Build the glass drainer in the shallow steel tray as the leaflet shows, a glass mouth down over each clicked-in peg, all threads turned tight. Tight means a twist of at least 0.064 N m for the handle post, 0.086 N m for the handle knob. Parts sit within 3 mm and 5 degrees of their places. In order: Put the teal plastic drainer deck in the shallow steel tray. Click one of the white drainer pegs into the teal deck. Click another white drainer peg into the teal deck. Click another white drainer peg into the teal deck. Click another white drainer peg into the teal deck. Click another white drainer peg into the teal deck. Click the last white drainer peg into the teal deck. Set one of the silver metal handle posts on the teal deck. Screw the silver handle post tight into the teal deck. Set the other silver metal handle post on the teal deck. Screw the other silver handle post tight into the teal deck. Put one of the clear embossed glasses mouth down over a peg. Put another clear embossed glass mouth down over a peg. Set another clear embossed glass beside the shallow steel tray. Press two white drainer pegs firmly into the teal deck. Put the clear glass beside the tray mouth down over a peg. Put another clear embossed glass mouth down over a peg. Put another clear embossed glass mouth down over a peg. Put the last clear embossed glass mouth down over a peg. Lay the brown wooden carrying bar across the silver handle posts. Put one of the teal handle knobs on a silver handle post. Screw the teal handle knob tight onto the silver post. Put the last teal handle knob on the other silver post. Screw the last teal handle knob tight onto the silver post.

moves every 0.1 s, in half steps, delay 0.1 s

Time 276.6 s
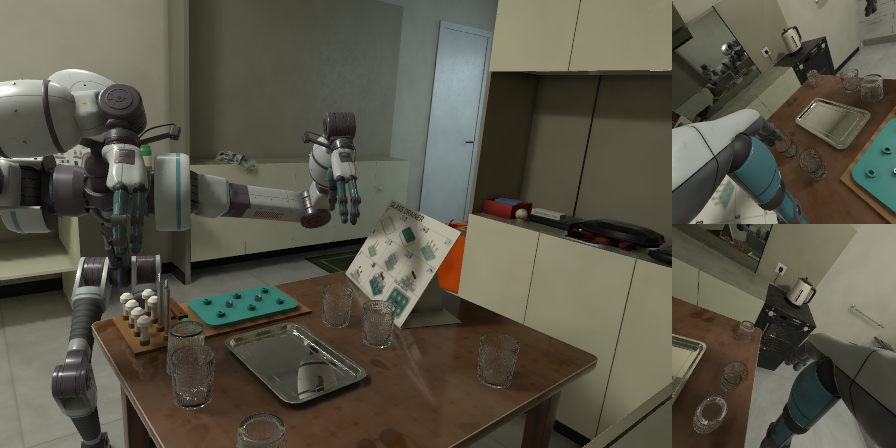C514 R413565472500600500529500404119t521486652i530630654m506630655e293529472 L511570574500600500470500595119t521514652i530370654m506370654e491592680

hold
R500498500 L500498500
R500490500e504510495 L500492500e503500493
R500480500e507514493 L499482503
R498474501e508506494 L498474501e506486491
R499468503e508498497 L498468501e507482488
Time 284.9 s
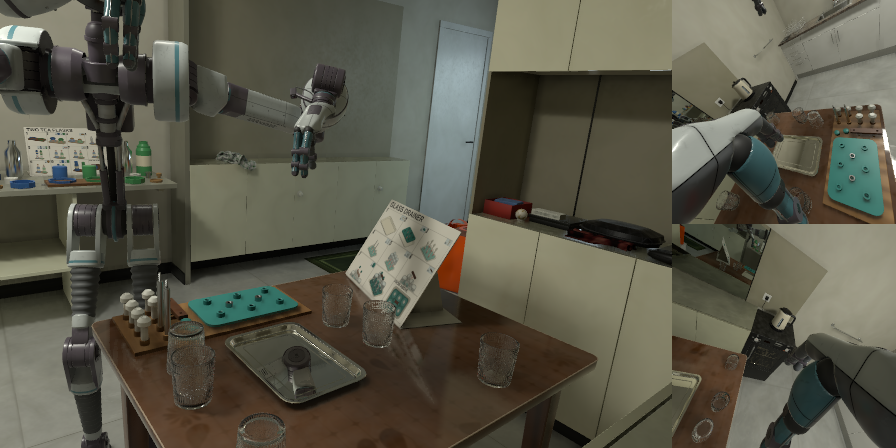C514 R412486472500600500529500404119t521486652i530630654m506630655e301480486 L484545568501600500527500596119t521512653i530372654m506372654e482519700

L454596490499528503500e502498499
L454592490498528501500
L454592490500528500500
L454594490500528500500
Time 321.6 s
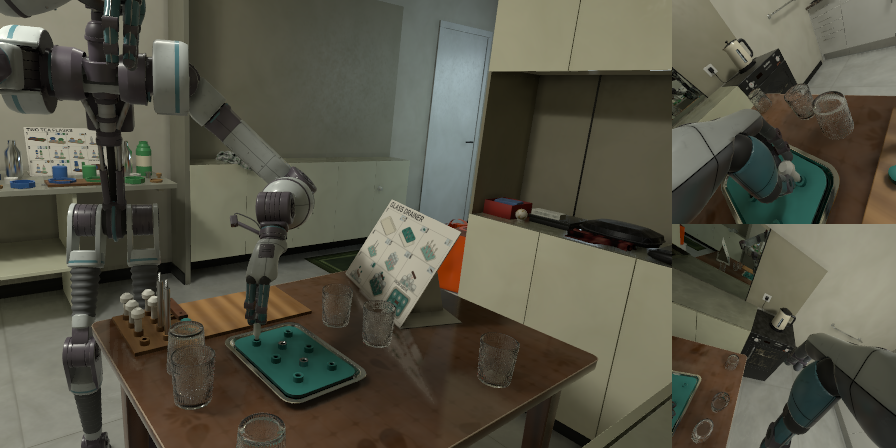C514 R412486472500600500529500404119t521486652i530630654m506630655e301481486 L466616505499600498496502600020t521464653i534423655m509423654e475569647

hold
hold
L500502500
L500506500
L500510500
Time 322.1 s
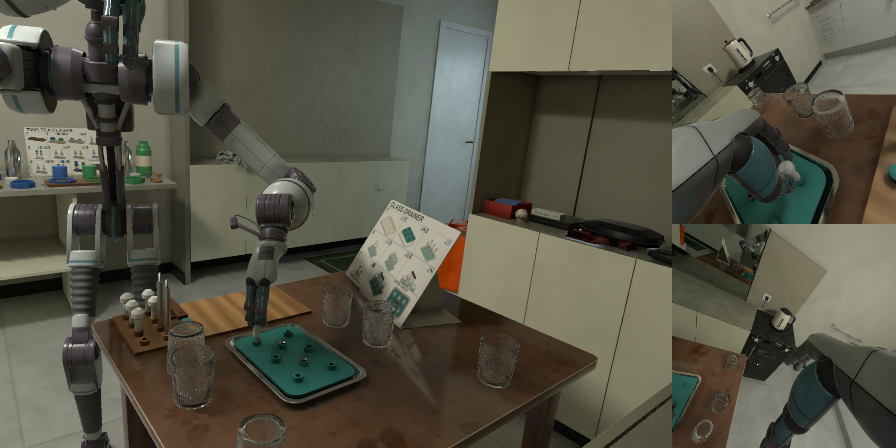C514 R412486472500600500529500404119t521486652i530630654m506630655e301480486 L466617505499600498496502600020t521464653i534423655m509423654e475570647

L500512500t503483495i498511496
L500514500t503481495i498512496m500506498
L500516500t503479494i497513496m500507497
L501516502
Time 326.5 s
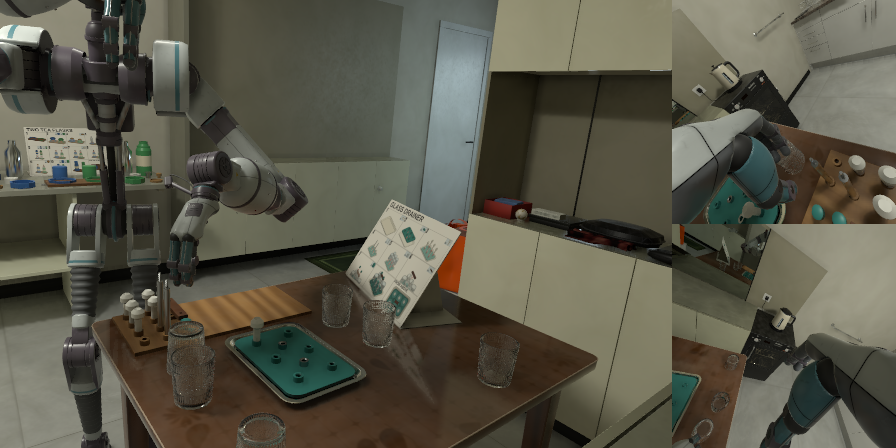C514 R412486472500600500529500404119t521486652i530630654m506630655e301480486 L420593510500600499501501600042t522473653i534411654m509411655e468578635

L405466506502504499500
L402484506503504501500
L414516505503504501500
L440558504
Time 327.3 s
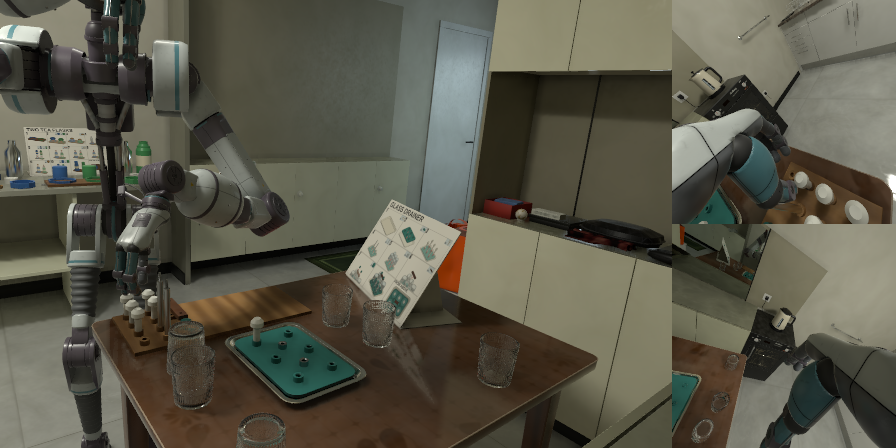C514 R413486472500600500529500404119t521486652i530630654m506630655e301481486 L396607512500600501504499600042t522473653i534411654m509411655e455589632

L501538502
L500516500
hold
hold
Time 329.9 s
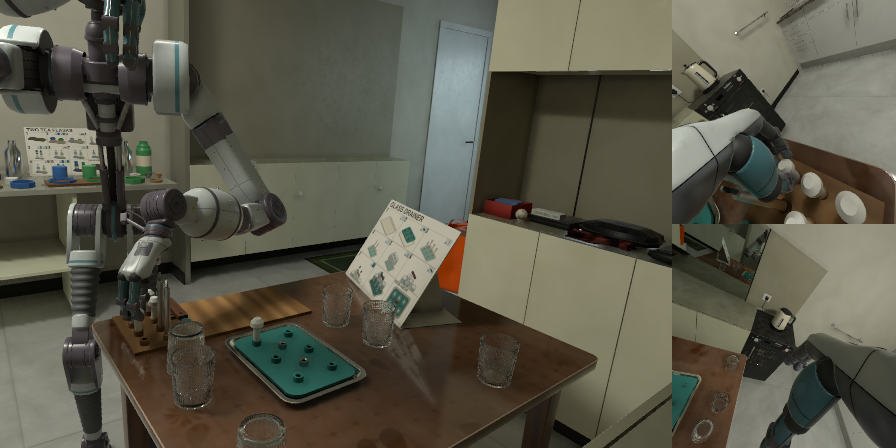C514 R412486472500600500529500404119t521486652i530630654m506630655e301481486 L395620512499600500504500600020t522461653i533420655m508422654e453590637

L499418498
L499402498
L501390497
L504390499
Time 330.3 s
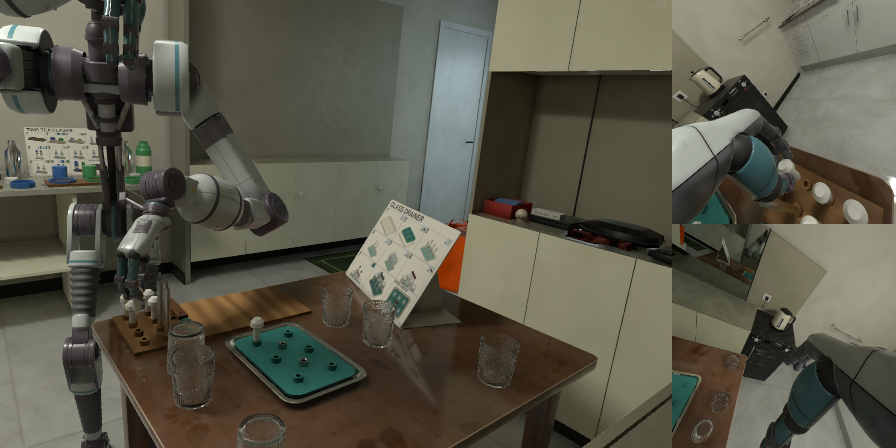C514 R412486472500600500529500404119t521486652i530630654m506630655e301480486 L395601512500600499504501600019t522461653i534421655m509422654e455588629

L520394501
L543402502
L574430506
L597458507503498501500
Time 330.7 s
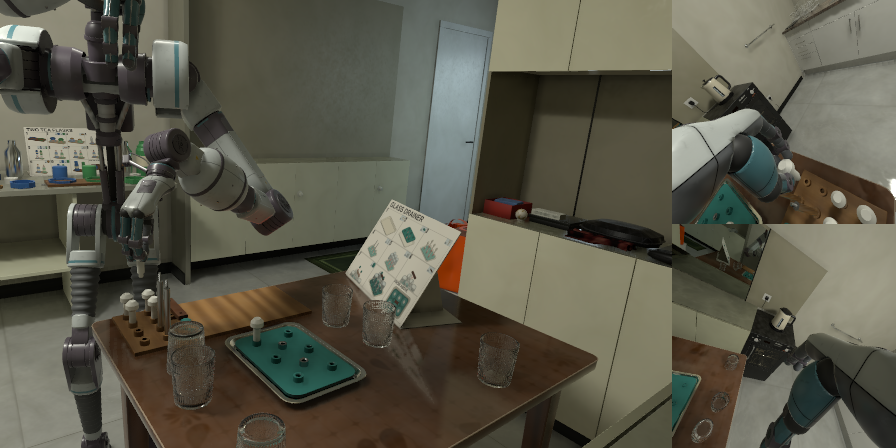C514 R412486472500600500529500404119t521486652i530630654m506630655e301480486 L402580512500600499505501600019t522461653i534421655m509422654e463581622

L610482510500496500500
L612496511500496500500
L612510511500496500500
L609516508500496500500
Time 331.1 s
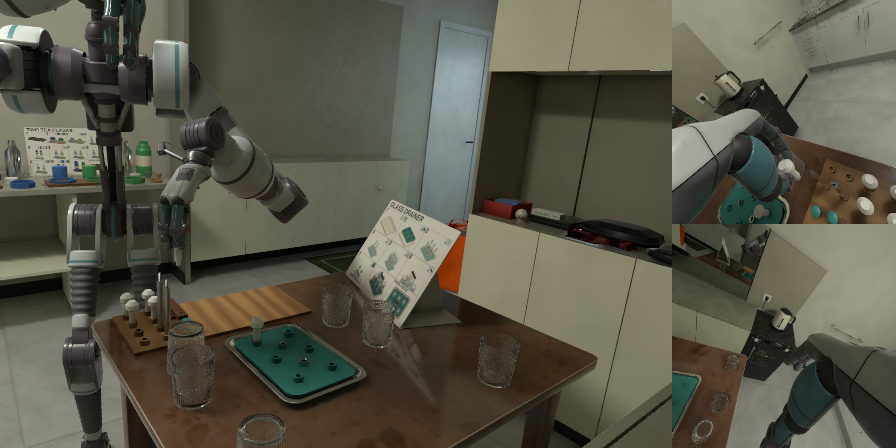C514 R413486472500600500529500404119t521486652i530630654m506630655e301481486 L425577514500600500502500600019t522461653i534421655m509422654e473572635

L608526509
L606532510499496498500
L603540510499496498500
L602546511499496498500
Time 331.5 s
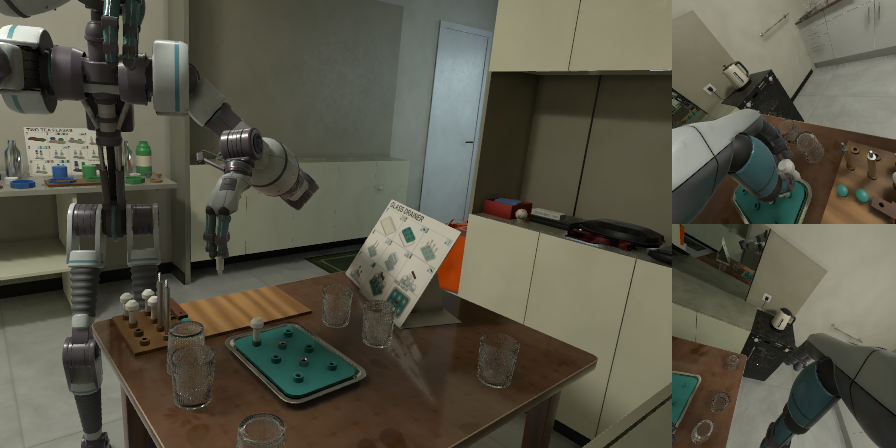C514 R412486472500600500529500404119t521486652i530630654m506630655e301481486 L448583516500600500500500600019t522461653i534421655m509422654e478565648

L599550510
L598554509499496498500
L595556508
L590560509502498499500e496498519
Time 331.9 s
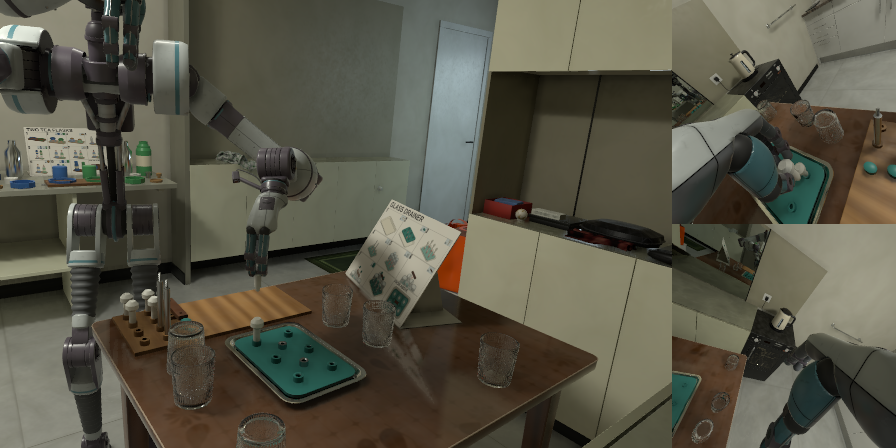C514 R412486472500600500529500404119t521486652i530630654m506630655e301481486 L469594517500600500498500600019t522461653i534421655m509422654e480562656

L571572508502498499500e489510512
L545580506
L522570504499498498500
L506550501
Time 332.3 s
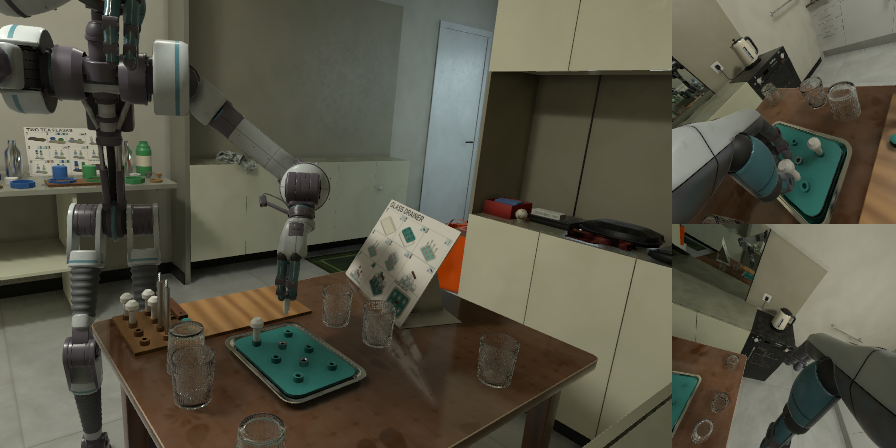C514 R413486472500600500529500404119t521486652i530630654m506630655e301481486 L483610518499600501497499600019t522461653i534421655m509422654e477564658

L498528501
hold
hold
hold
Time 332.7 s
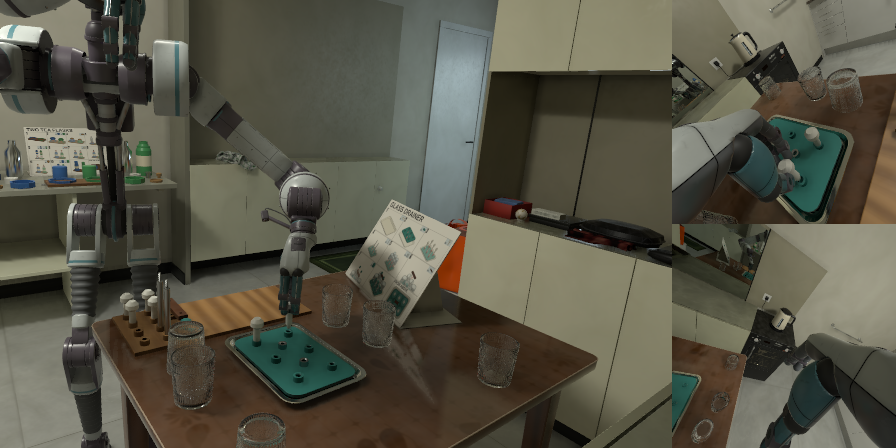C514 R412486472500600500529500404119t521486652i530630654m506630655e301480486 L483615518500600500496500600019t522461653i534421655m509422654e476566659

hold
L499504503494500499500
L500506507490500500500
L498510508
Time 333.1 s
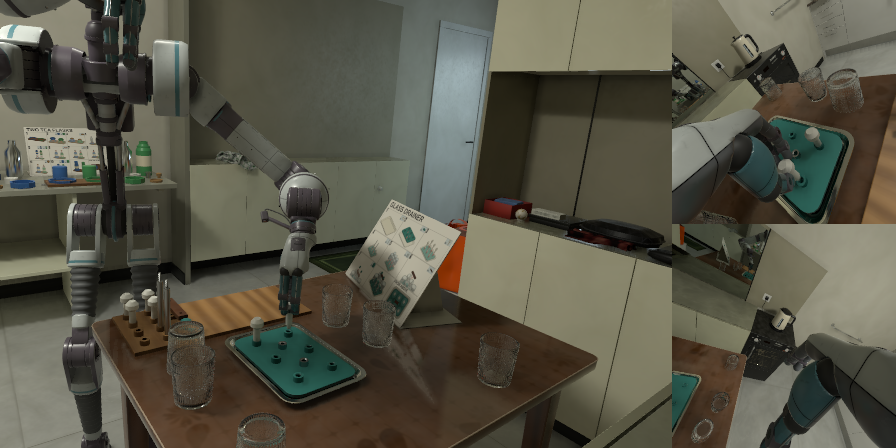C514 R412486472500600500529500404119t521486652i530630654m506630655e301481486 L483616519500600496496504600019t522461653i534421655m509422654e475566661

L501510504497500499500
L500512500
hold
L500504500
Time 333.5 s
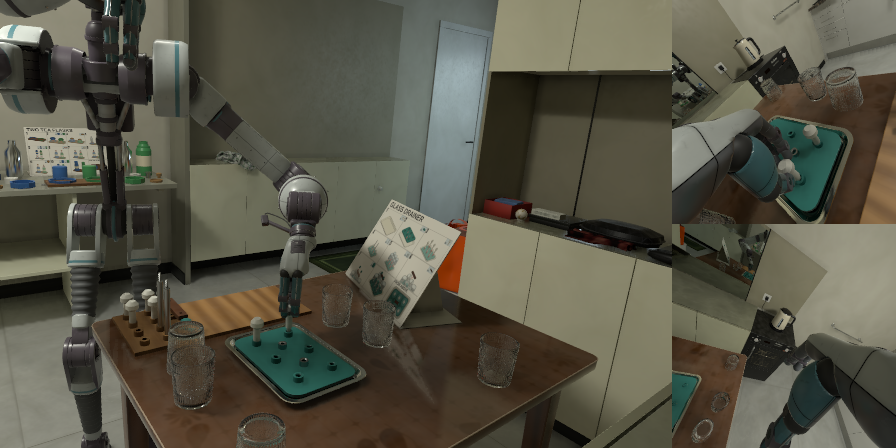C514 R412486472500600500529500404119t521486652i530630654m506630655e301480486 L483617519500600495496505600019t522461653i534421655m509422654e474567662

hold
hold
hold
L500504500
L500508500
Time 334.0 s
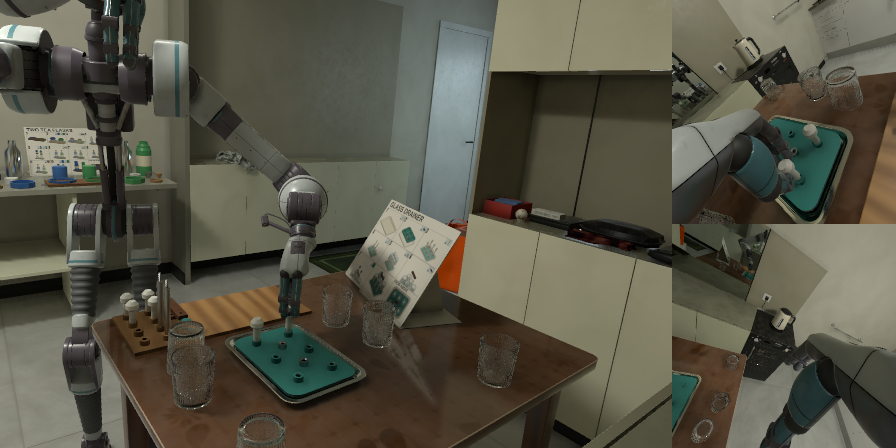C514 R412486472500600500529500404119t521486652i530630654m506630655e301480486 L483618519500600495496505600019t522461653i534421655m509422654e474567662

L500512500
L500514500
L500516500
L500516500
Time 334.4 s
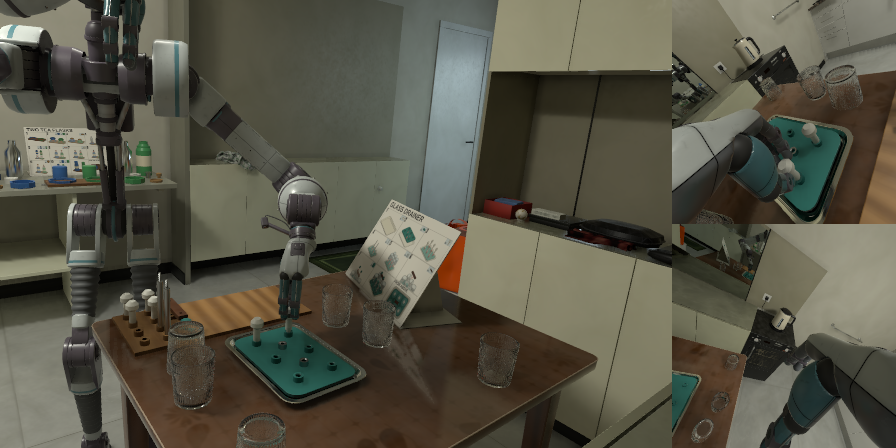C514 R412486473500600500529500404119t521486652i530630654m506630655e301480486 L483619519500600495496505600019t522461653i534421655m509422654e474567662

L500520500
L501522502
hold
hold
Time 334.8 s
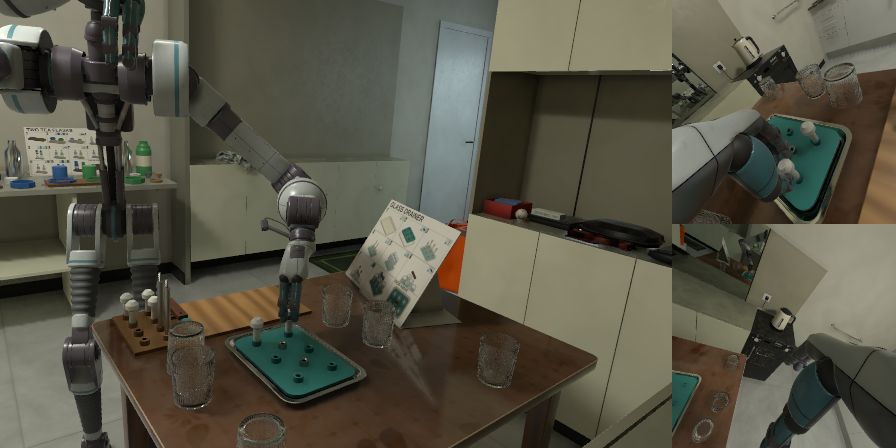C514 R412486473500600500529500404119t521486652i530630654m506630655e301481486 L483620519501600495496505600019t522461653i534421655m509422654e473568662

hold
L502502499500500500500
hold
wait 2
L500500500
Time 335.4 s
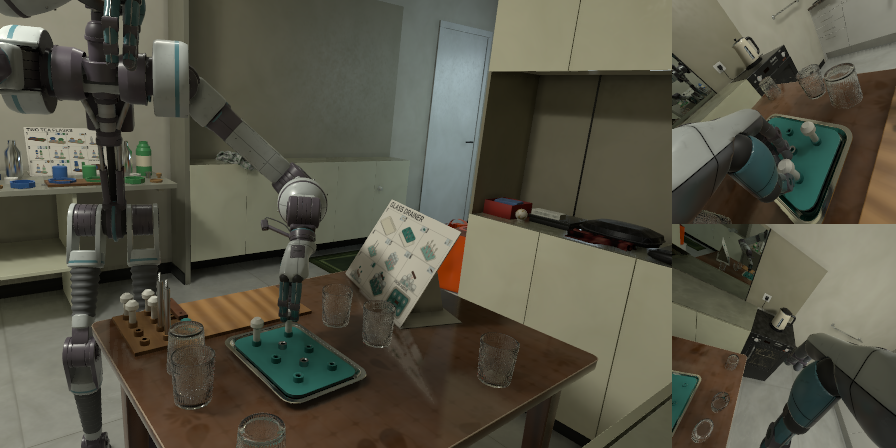C514 R412486472500600500529500404119t521486652i530630654m506630655e301480486 L483620519501600495496505600019t522461653i534421655m509422654e473568662

hold
Lt500482494i497511496
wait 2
L500504500t500490498i500506499m500505498
L500510500t501500500i501500500m501500500
L500512500i501499500m500499500
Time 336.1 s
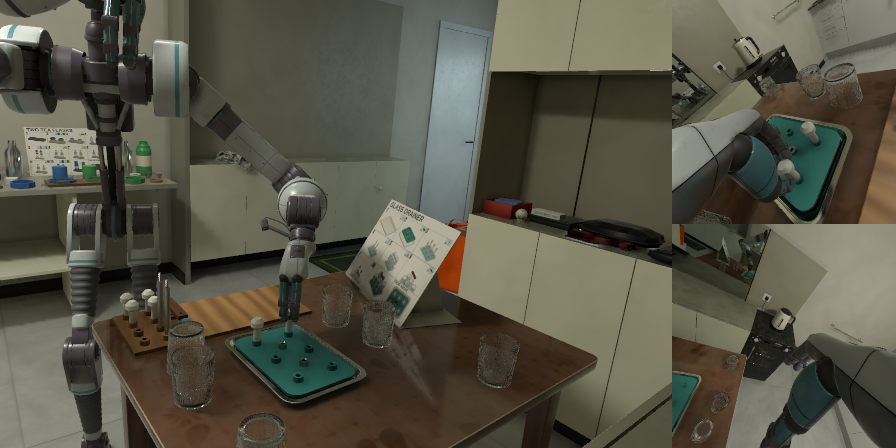C514 R412486472500600500529500404119t521486652i530630654m506630655e301480486 L483620519501600495496505600020t521462653i534421654m509422654e473568662

Lt501500500m500499500
Lt500500499i500499500m500499500
L501504502t500501500i500498500m500499500
Lt500504500i499494500m500495500
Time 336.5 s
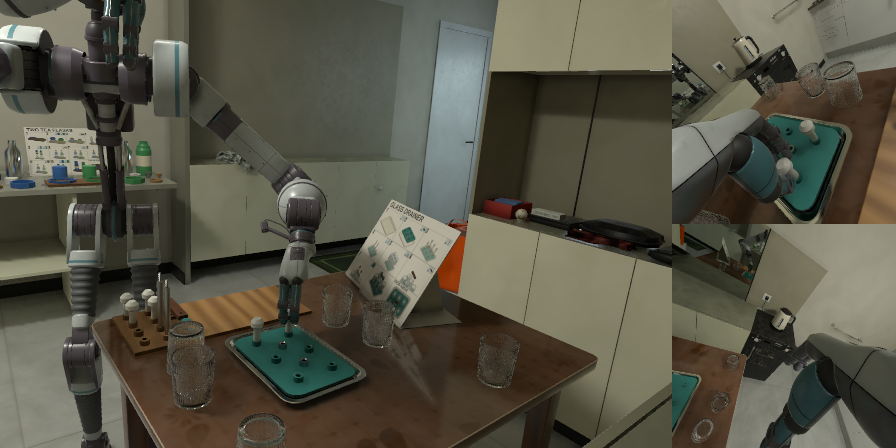C514 R413486472500600500529500404119t521486652i530630654m506630655e301480486 L483621519500600495496505600024t522464653i534419654m509420654e473568662

Lt500510500i499492500m500489500
Li500492500m500489500
Lt500506500m500494500
Li500498500
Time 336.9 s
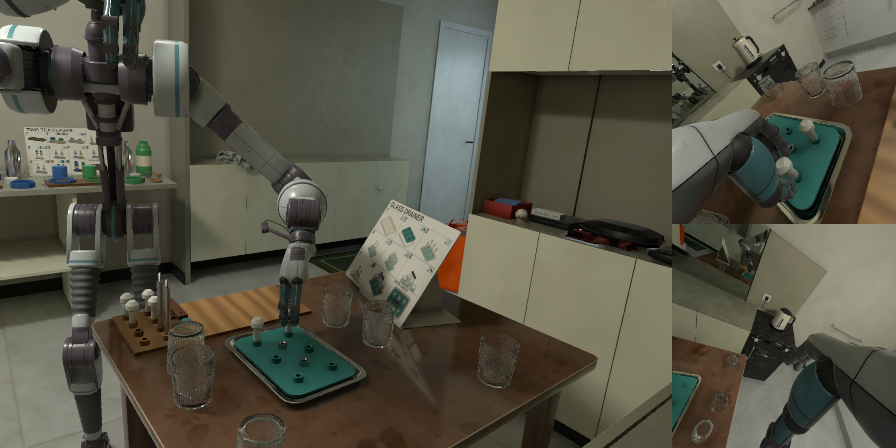C514 R412486472500600500529500404119t521486652i530630654m506630655e301480486 L483622519501600495496505600042t522473653i534411654m509410654e473568662

hold
L499486498t500499500i500501500m500502500
L499462498i500501500
L489436498m500501500
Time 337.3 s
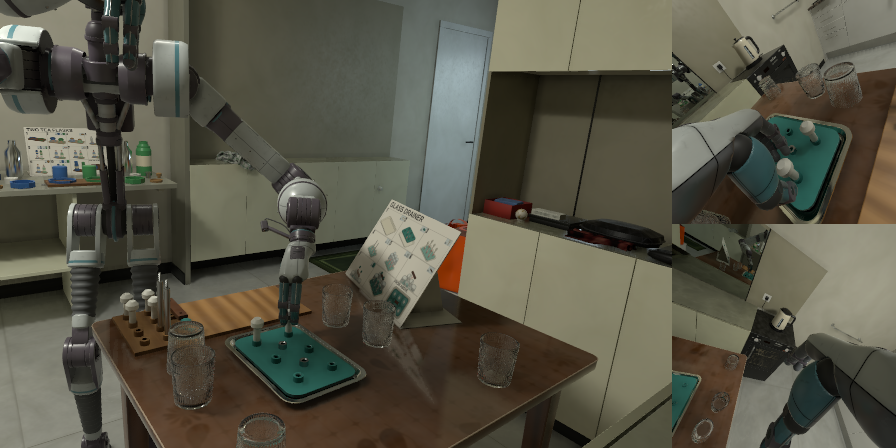C514 R412486472500600500529500404119t521486652i530630654m506630655e301480486 L483618519501600495496505600042t522473653i534410654m509411654e474567662

L468420500
L445422501503502501500
L422436499
L405452499503504501500
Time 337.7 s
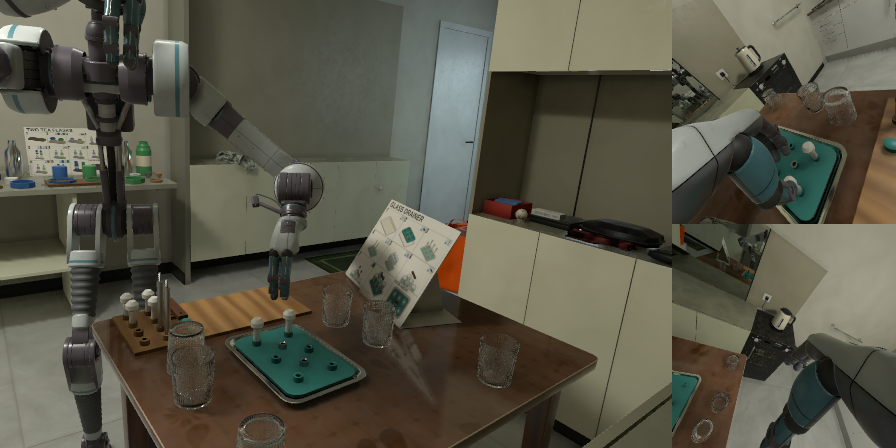C514 R412486472500600500529500404119t521486652i530630654m506630655e301480486 L472602520501600495497505600042t522473653i534411654m509411654e477564662

L401458500e490518482
L401460500503502501500e489524476
L399466501503502501500e487524470
L396470500503504501500e486526466
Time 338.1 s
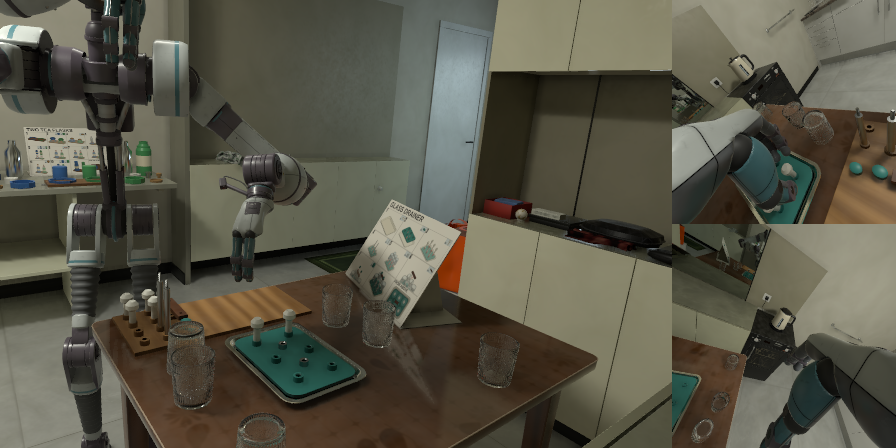C514 R412486472500600500529500404119t521486652i530630654m506630655e301481486 L450594520501600497499503600042t522473653i534411654m509411654e474568657

L393474500
L392482501502504503500
L392488501504504502500
L392496501
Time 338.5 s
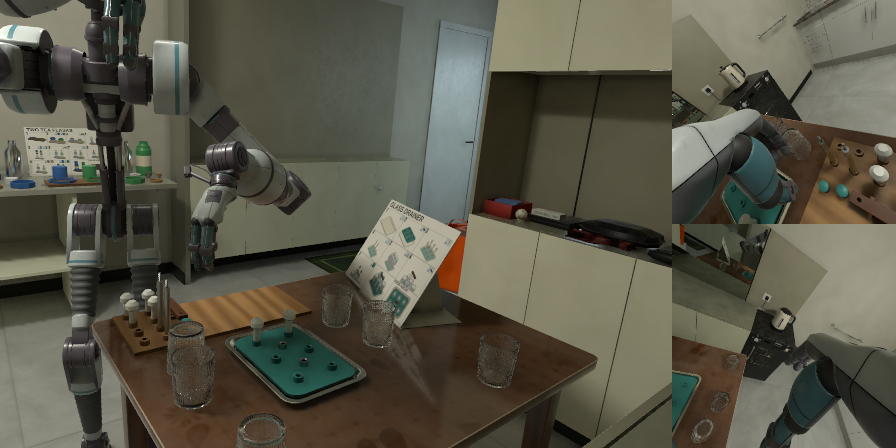C514 R412486472500600500529500404119t521486652i530630654m506630655e301480486 L427589521501600498501502600042t522473653i534411654m509411654e469576648

L392504501503502501500
L392508501503504501500
L392512501
L399524501501504502500
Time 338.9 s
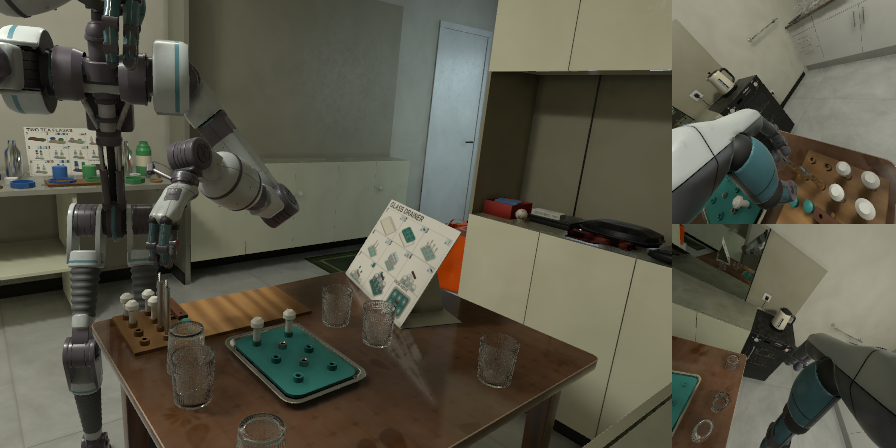C514 R412486472500600500529500404119t521486652i530630654m506630655e301480486 L404590521501600499503501600042t522473653i534411654m509411654e459585638

L407546502
L429566502503502501500
L458582502
L482578502
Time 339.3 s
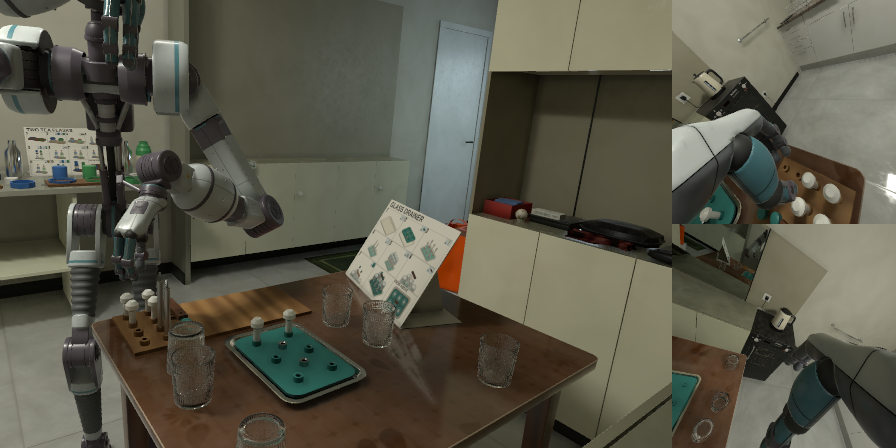C514 R412486472500600500529500404119t521486652i530630654m506630655e301481486 L389603522501600501504499600042t522473653i534411654m509411654e449593637

L497562502
L501538502
hold
L500504500
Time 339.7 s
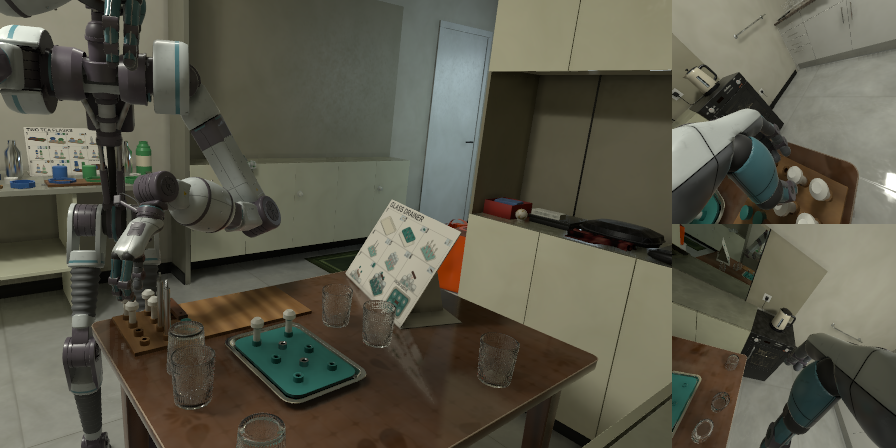C514 R413486472500600500529500404119t521486652i530630654m506630655e301481486 L388612522500600501505499600042t522473653i534411654m509411654e447593642

hold
hold
L500518500498500501500
L500534500
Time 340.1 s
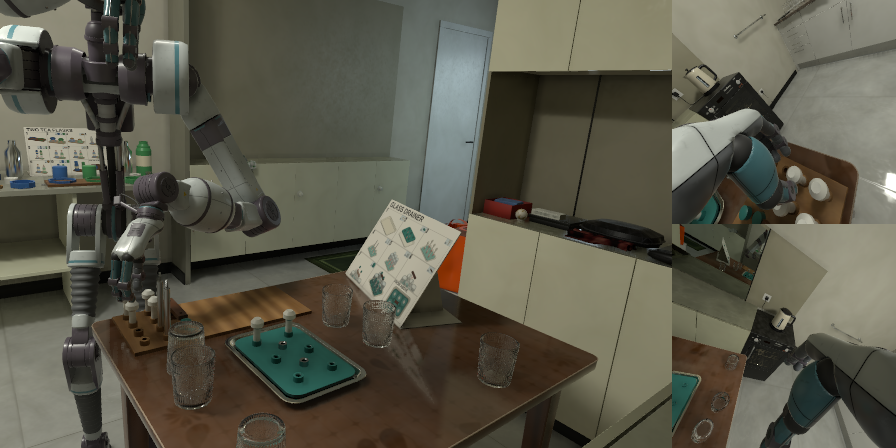C514 R412486472500600500529500404119t521486652i530630654m506630655e301480486 L388613522500600500505500600042t522473653i534411654m509411654e447593643

L500538500
L500530500
L500520500
hold
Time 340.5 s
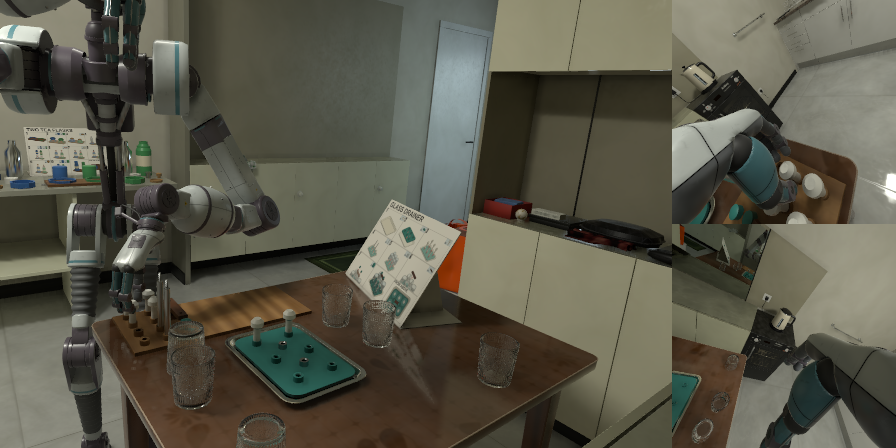C514 R412486472500600500529500404119t521486652i530630654m506630655e301481486 L388620522500600500505500600042t522473653i534411654m509411654e446594646

hold
Li500501500m500502500
Lt500496500i500505500m500505500
Lt500493500i500508500m500508500
Lt500490500i500510500m500510500
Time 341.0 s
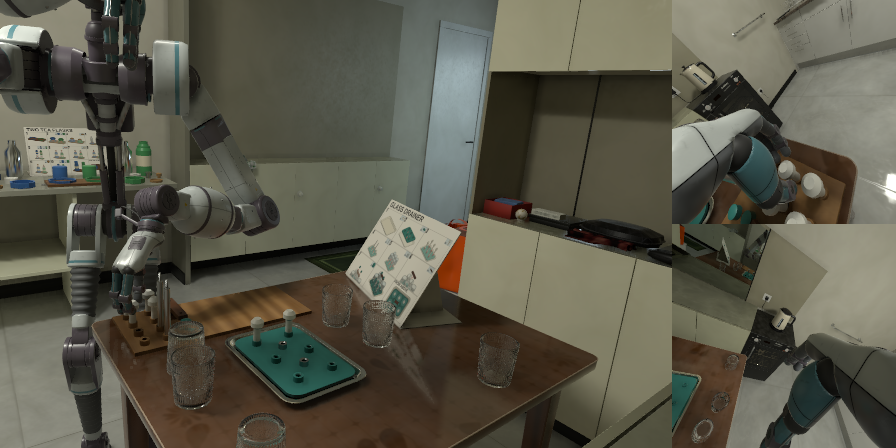C514 R412486472500600500529500404119t521486652i530630654m506630655e301481486 L388620522500600500505500600034t522470653i534415654m509415655e446594646

Lt500491500i500511500m500511500
Lt500491500i500511500m500511500
Lt500502500i499500500m500500499
Lt501493498i499501499m500501498
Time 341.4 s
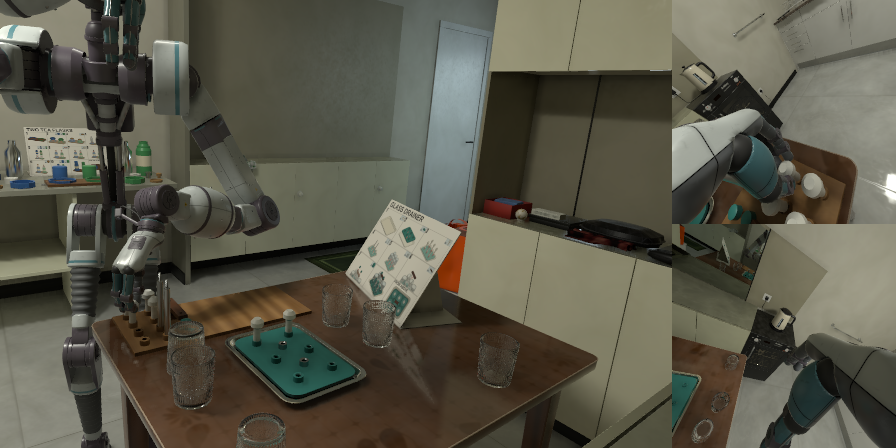C514 R412486472500600500529500404119t521486652i530630654m506630655e301481486 L388620522500600500505500600022t521466654i534424655m509424655e446594646

Lt501484495i498504497m499504496
Lt502479494i499509497m499508497
hold
Li499511497m500510497
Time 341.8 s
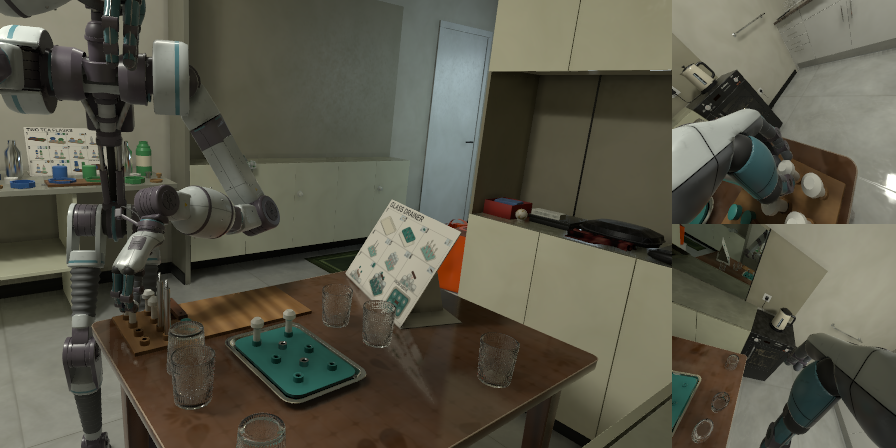C514 R412486472500600500529500404119t521486652i530630654m506630655e301481486 L388620522500600500505500600020t522463652i534422654m508423654e446594646

Li498511497
hold
hold
L500474500
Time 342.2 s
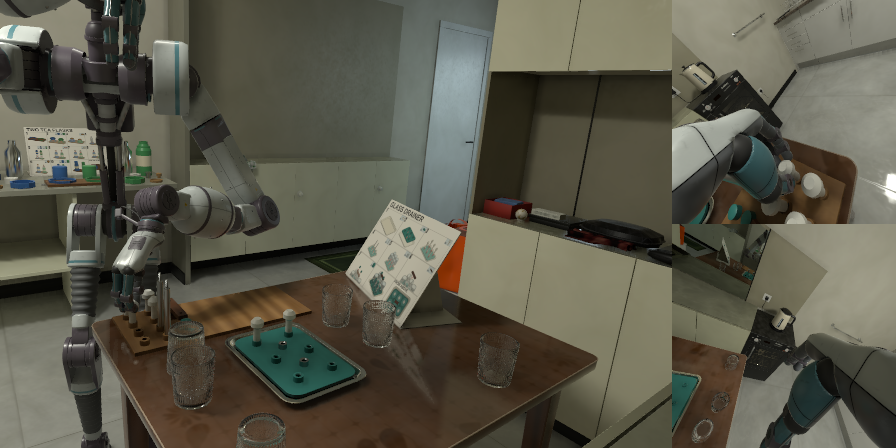C514 R412486472500600500529500404119t521486652i530630654m506630655e301481486 L388620522500600500505500600020t522463653i534422655m509424654e446594646

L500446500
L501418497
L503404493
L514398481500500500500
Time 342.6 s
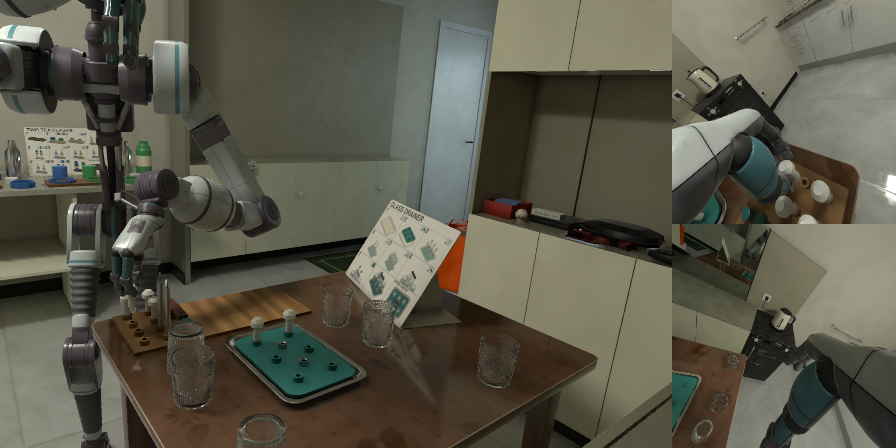C514 R412486472500600500529500404119t521486652i530630654m506630655e301481486 L388604521500600499505501600020t522463653i534422655m509424654e448593639

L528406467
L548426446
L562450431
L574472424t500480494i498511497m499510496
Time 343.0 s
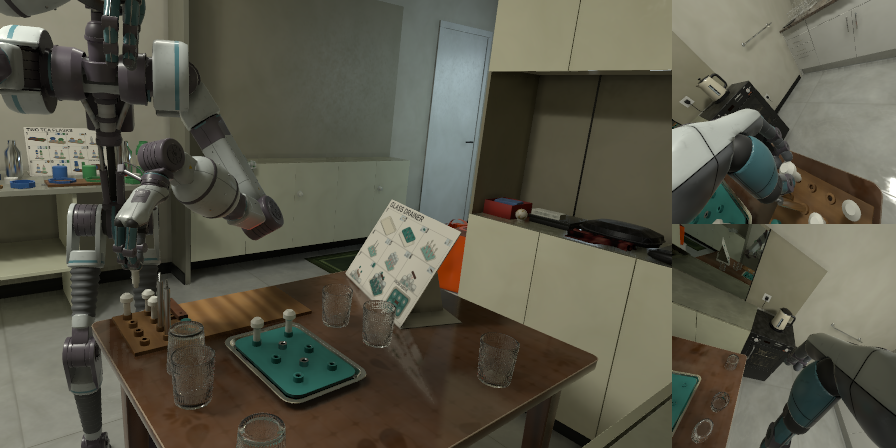C514 R412486472500600500529500404119t521486652i530630654m506630655e301481486 L397588511500600500505500600000t523449649i532431652m509431652e452589624

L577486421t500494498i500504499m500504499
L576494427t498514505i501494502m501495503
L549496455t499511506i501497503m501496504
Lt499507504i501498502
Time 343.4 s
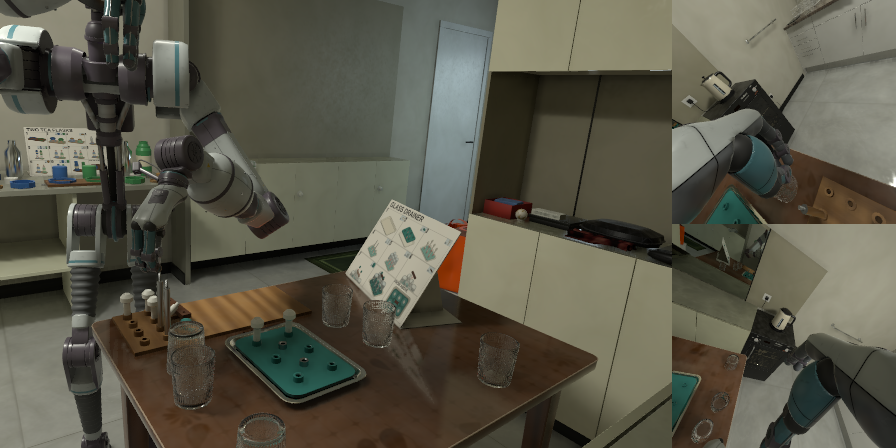C514 R413486472500600500529500404119t521486652i530630654m506630655e301480486 L412586497500600501505499600006t522455652i533428654m509430653e457585615

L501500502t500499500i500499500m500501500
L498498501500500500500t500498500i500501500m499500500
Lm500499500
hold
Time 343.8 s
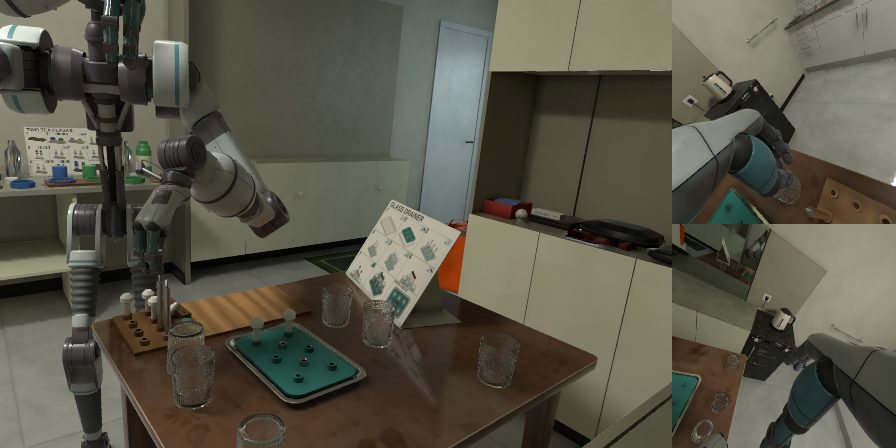C514 R412486473500600500529500404119t521486652i530630654m506630655e301480486 L412586497500600501505499600006t521455653i533428655m509430654e457585615

hold
hold
L500476500t500503500i500498500m500498500
L498448501t500506500i500494500m500494500
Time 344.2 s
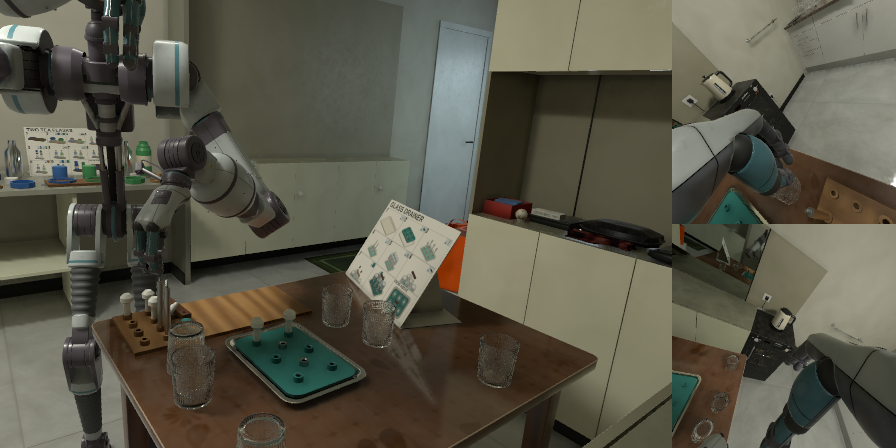C514 R412486472500600500529500404119t521486652i530630654m506630655e301481486 L412584497500600501505499600006t521455653i533429655m509428654e457585614

L497424507t500509500i500491500m500491500
L492418517500502500500t500511500i500489500m500489500
L481448544500512500500t500511500i500489500m500489500
L471494571500524500500t500510500i500490500m500491500
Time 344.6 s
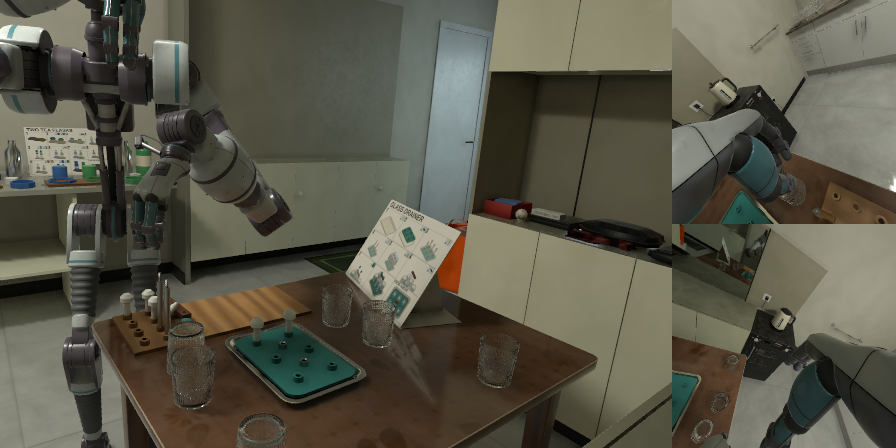C514 R412486472500600500529500404119t521486652i530630654m506630655e301480486 L410570501500600500508500600030t521467653i533417655m509416654e460581609

L466536581501528502500
L467556580501526502500
L468568577501526502500
L470574573500526500500
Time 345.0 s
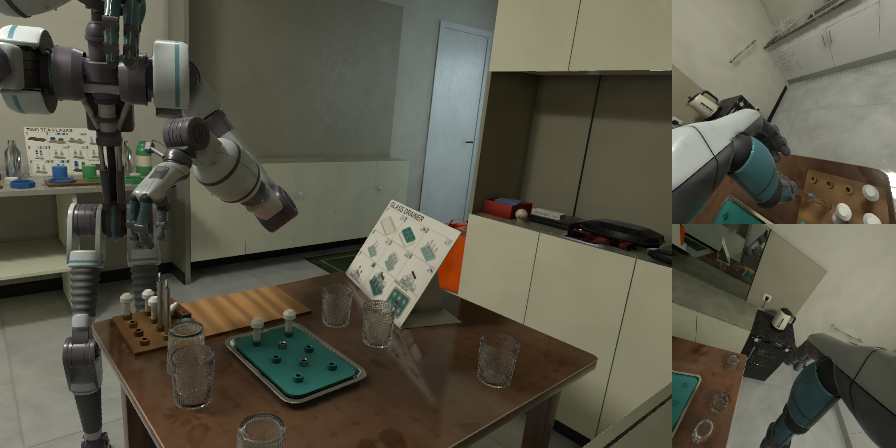C514 R413486473500600500529500404119t521486652i530630654m506630655e301481486 L403580518500600500528500596042t521473653i533411655m509411654e463582629

L475582560500520500500
L481590547501514502500
L489592529501508502500
L495588518e478510553
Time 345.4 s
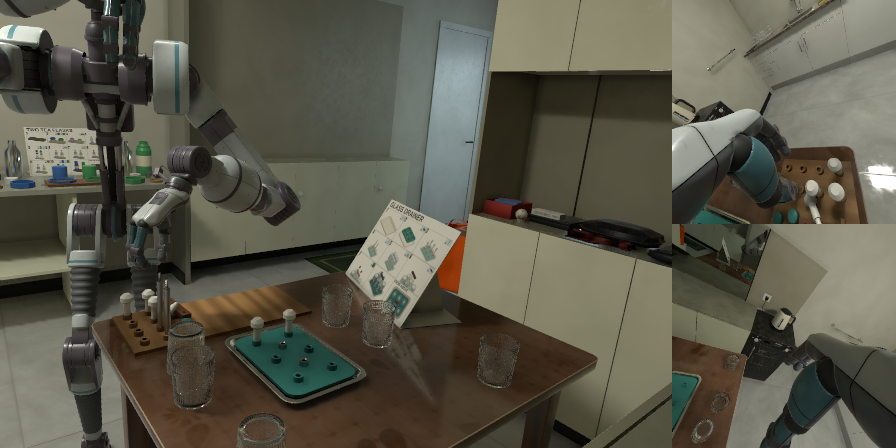C514 R412486472500600500529500404119t521486652i530630654m506630655e301481486 L399599528500600500539500592042t521473653i533410655m509411654e462582647

L498570508
L498548504500500500500
L500524500
hold
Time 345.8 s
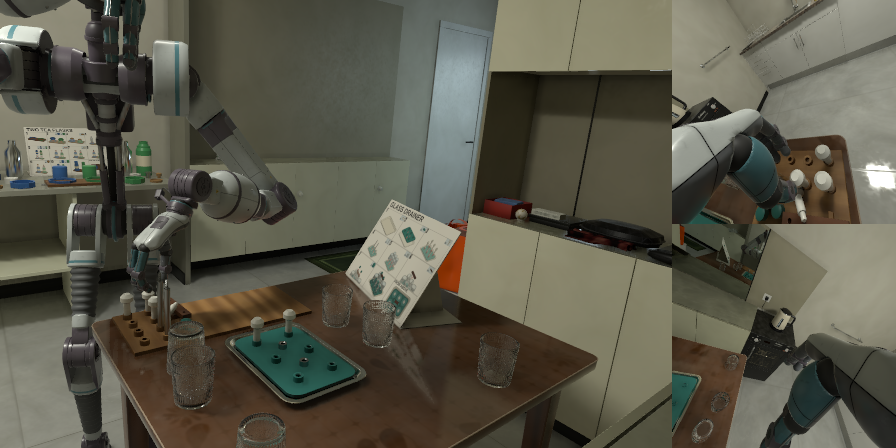C514 R412486472500600500529500404119t521486652i530630654m506630655e301481486 L398610529500600500539500592042t521473653i533410655m509411654e459584652

hold
hold
L502522499
L500542500
L501550502
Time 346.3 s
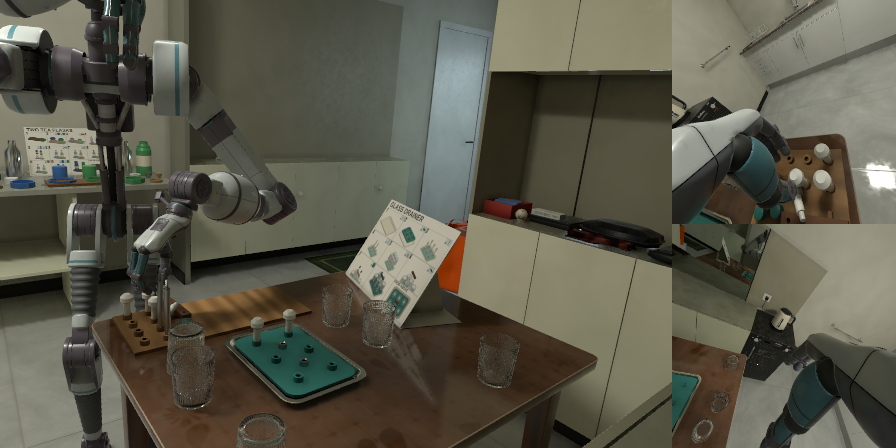C514 R412486472500600500529500404119t521486652i530630654m506630655e301481486 L398613529500600500539500592042t521473653i533410655m509411654e458584654

L501540502
L501524502
hold
hold
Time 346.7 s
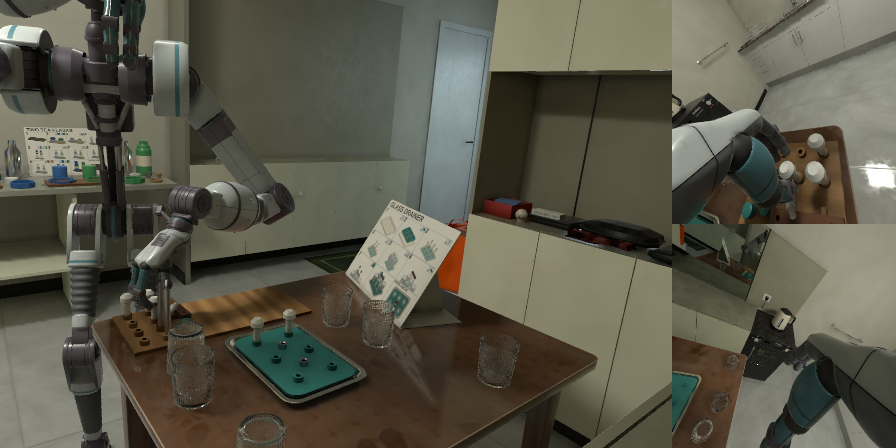C514 R412486472500600500529500404119t521486652i530630654m506630655e301481486 L399620529500600500539500592042t521473653i533410655m509411654e457585656

Lt500497500i500502500m500502500
Lt500494500i500506500m500505500
Lt500491500i500509500m500508500
Lt500489500i500510500m500510500
Lt500489500i500511500m500511500
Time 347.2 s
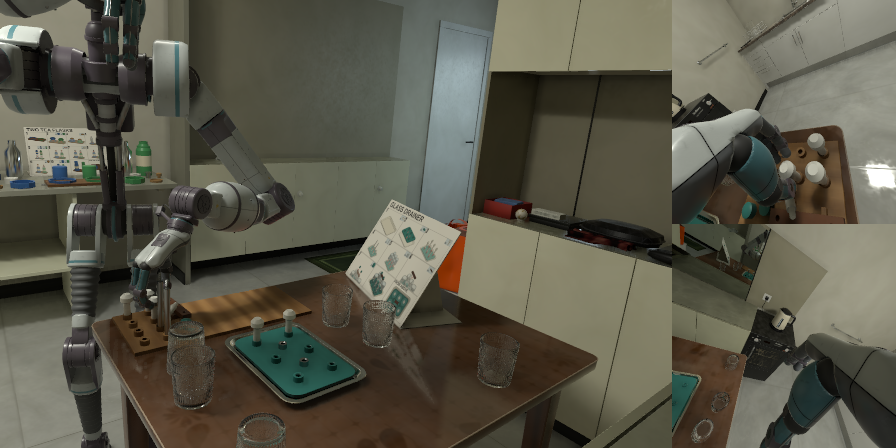C514 R412486472500600500529500404119t521486652i530630654m506630655e301481486 L399620529500600500539500592029t521467653i533417655m509417654e457585656

Lt500493500i500505500m500510500
Lt501494498i499503499m500501499
L500502500t502485495i499505497m499503497
Lt502482494i499507497m499504496
